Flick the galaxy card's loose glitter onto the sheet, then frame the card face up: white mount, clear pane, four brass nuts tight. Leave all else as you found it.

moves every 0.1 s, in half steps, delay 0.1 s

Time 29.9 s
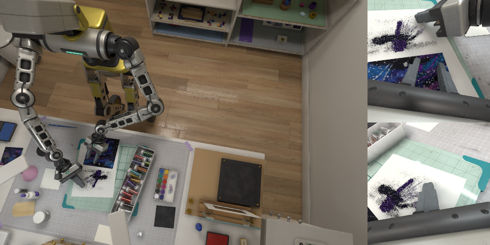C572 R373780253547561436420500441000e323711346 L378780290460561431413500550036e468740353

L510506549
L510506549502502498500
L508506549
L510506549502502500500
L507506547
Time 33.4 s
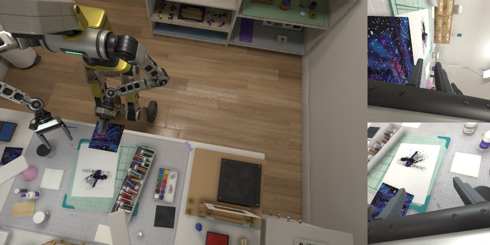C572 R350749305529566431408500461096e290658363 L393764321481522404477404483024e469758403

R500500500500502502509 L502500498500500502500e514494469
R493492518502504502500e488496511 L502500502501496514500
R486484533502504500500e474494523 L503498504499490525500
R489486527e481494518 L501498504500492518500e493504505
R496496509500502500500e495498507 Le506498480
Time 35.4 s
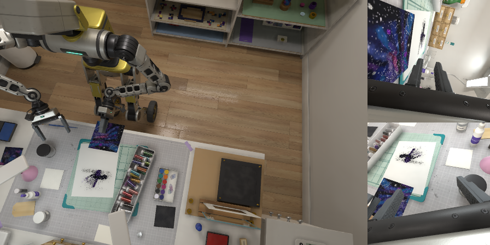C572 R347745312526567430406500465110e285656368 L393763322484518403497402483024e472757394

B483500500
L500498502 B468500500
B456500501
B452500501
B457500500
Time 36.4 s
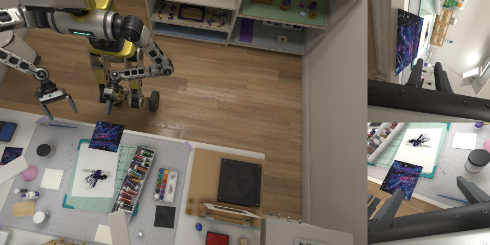C572 R351745338526567430406500465110e289657393 L398763347484518403497402483024e476757419

hold
hold
hold
L502520498492500502500
L501542496484500503500
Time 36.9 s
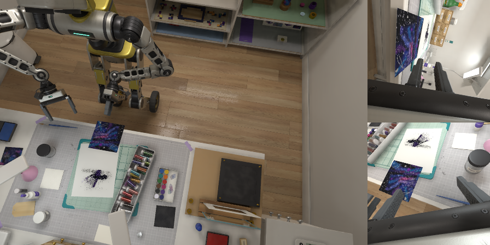C572 R351745338526567430406500465110e289656393 L398765347484515402498401485024e476757419

L503566495476500503500
L501580494470500504500
L499576486476500505500
L497558476484500503500
L496530470
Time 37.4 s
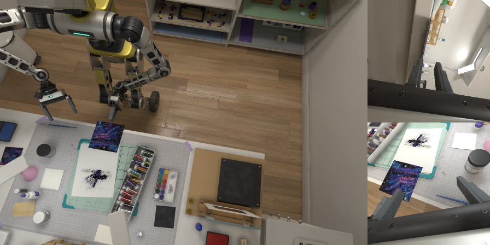C572 R351745338526567430406500465110e289656393 L398784343484493402501400507024e470759418

L496508468
L497500472
L496500480
hold
L500500498
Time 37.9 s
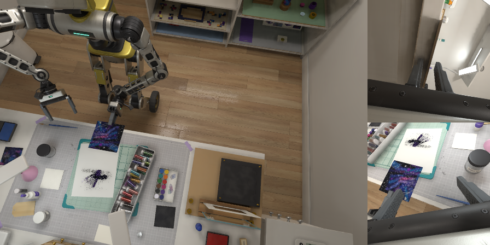C572 R351745338526567430406500465110e289656393 L397784337484493402501400507024e468760415

hold
L502500500500500500476
hold
hold
hold
hold
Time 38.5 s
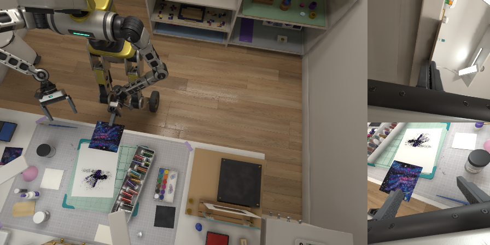C572 R351745338526567430406500465110e289656393 L397784337484493402501400507001e468760415

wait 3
R490496502e486502511 L500488500498500500500
R478490504e472504524 L500474498496500501500
R466484505e454508538 L499458496494500501500e510494490
R460482506e446514547 L498448492492500502500
R462484502e450518547 L495440487
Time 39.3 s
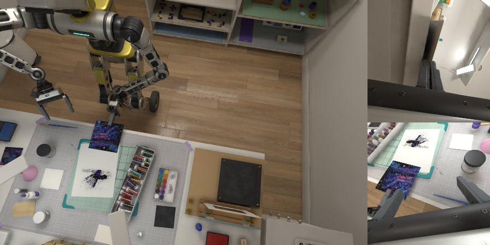C572 R345743338526567430406500465110e280658400 L397777337484490402502400510001e470759414

R467488496498500498485e461520538 L495436483
R479496486496498499500e474522522 L493434475504502499500
R487506476496498499483e483528505 L493438465510502498500
R497514466495498497500e490540490 L491452457520500496500
R504520460493496497483e491550484 L491466455526500497500
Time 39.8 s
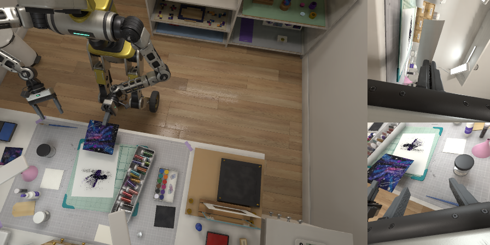C572 R339742335527565429407500464078e273666405 L395761330483495402501400505001e471757409

R510524457491496496500e494556479 L489476455530500496500
R512524457491496496482e498558478 L489482455534500495500
R510522457491496496500e498558482 L492484461536500495500
R510522457491496496483e501556484 L494484469533500493500
R510524457493496495500e505550483 L495484474533500493500
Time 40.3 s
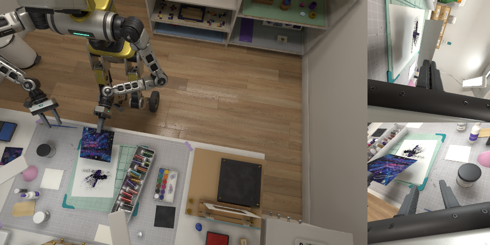C572 R341748323532558425408500460029e273681399 L393755318484524404496403476001e465756398

R512524457493496495483 L496484478536500495500
R511524455491496498500 L496482480536500495500
R512522457491498498492 L496482482534500495500
R509518465493498497500 L497486486527500495500
R507514476495498497500 L498490490522502496500
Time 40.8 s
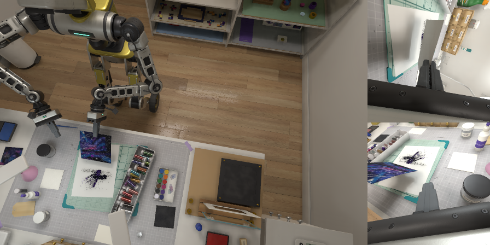C572 R345755311536551422410500457000e276691394 L392749312487555417491416446001e458751385

R518510486 L498494490518500498500
R533514491 L497494486518500498500
R549518490 L498492480524500495500
R564526491 L495490474529500494500
R569528490 L495488473532500496500
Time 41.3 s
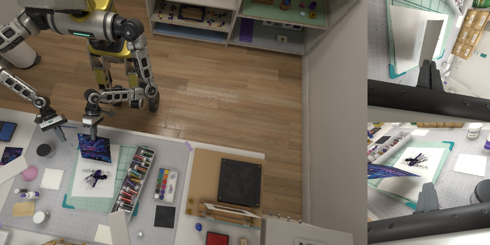C572 R353759308537550422410500457000e283697387 L391747308488569429488428432001e451745376

R571526488 L495486473532500496500
R569524488 L497486474533500493500
R567522491 L497486476531500494500
R555518491 L496488480526500497500
R542512494 L497492486518500498500
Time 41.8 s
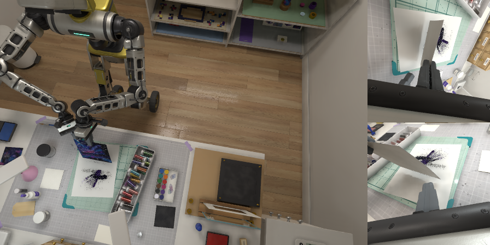C572 R373766304537550422410500457000e297704378 L390744301492589455485454413001e441734365

R522506498 L498496492510500498500
L500498498
hold
hold
R491488455
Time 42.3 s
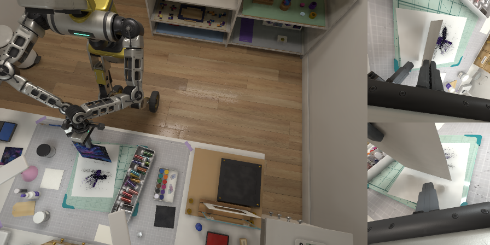C572 R376767304537550422410500457000e300704377 L389743300493591458485458411001e439731364

R486480417
R490484437
R498496488
R507510544
R512516569
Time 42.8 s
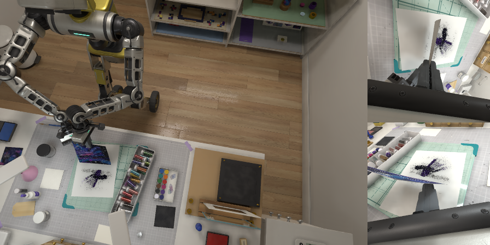C572 R374764294537550422410500457000e302702376 L389743300493591458485458411001e439732364

R503504516
R491486445
R493486442
R497496484
R506510542
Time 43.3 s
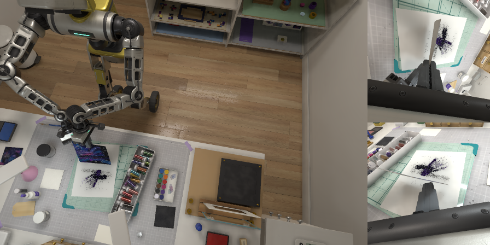C572 R374764293538550422410500457000e304702375 L389743300493591458485458411001e439732364

R511518577
R510514559
R504504520
hold
hold
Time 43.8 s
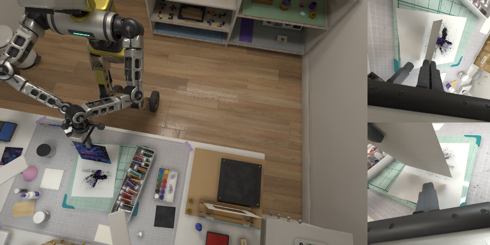C572 R376767304537550422410500457000e300705377 L389743300493591458485458411001e439732364

R500500500
hold
hold
hold
hold
